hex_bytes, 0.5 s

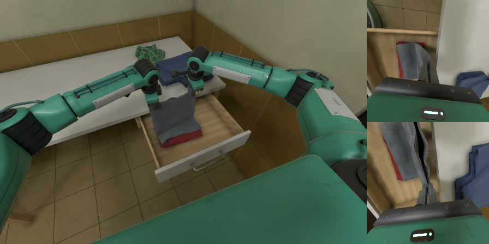R 35 530 602, -10 97 21, -41 -23 88, 4. L -142 531 523, -7 97 22, -30 -23 93, 4. Base. Head -20 52. Camera 1427, 0 79 62, 100 0 0

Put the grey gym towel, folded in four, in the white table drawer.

7FE93C9DF8307FA7F9F4683292D9E282A80E800F66800800800800800
